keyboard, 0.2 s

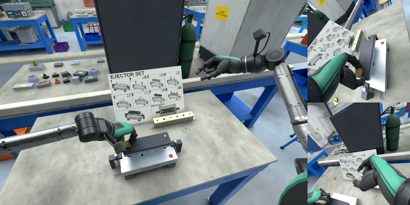R 187 273 489, -82 54 -16, -18 0 98, 16, tips 15 25 124, 15 68 125, 6 44 74, -10 40 66, -22 39 60. L -103 492 318, 0 100 -1, -60 -1 -80, 36, tips 15 -21 124, 24 -72 126, 6 -72 125, -10 -40 65, -22 -39 60. Base. Head -15 39. Camera 637, 0 65 76, 100 -1 0

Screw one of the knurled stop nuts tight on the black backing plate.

R> x1 L> a1 r1 q18
